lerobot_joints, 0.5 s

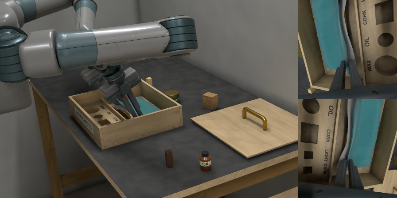R joints 93 23 -113 136 -124 83 29, 470 -71 47, 37 1 -93, 93 1 37, 8. L joints 97 28 -119 140 53 -79 30, 468 120 47, 37 0 -93, -93 -1 -37, 12. Torso joints 722. Base. Camera -94 -1497 741, 36 85 -38, 90 -42 -9
{"right_j1.pos": 93.0, "right_j2.pos": 22.5, "right_j3.pos": -113.1, "right_j4.pos": 136.1, "right_j5.pos": -124.5, "right_j6.pos": 82.8, "right_j7.pos": 28.7, "right_grip.pos": 6, "left_j1.pos": 96.6, "left_j2.pos": 28.5, "left_j3.pos": -118.7, "left_j4.pos": 139.9, "left_j5.pos": 53.0, "left_j6.pos": -79.2, "left_j7.pos": 29.5, "left_grip.pos": 9, "t1.pos": 721.6, "forward.pos": 0.0, "left.pos": 0.0, "turn_left.pos": 0.0}

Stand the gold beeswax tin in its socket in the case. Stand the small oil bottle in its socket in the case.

{"right_j1.pos": 92.9, "right_j2.pos": 22.3, "right_j3.pos": -113.1, "right_j4.pos": 136.3, "right_j5.pos": -124.8, "right_j6.pos": 83.2, "right_j7.pos": 29.0, "right_grip.pos": 13, "left_j1.pos": 96.6, "left_j2.pos": 28.1, "left_j3.pos": -118.7, "left_j4.pos": 139.7, "left_j5.pos": 53.3, "left_j6.pos": -79.4, "left_j7.pos": 29.5, "left_grip.pos": 12, "t1.pos": 721.6, "forward.pos": 0.0, "left.pos": -0.1, "turn_left.pos": 0.0}
